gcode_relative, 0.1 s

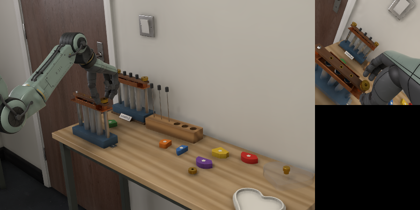R 620 235 196, 1 0 -100, 96 27 1, 43, tips 14 23 148, 31 85 150, 8 86 150, -14 48 80. Base. Camera -96 -1155 749, 53 77 -36, 81 -58 -5

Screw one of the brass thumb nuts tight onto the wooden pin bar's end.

G91 G1 X0.0 Y0.0 Z0.0 A0.0 B0.0 C0.0 S41.5
M100 (thumb) 1.3 2.2 -0.7
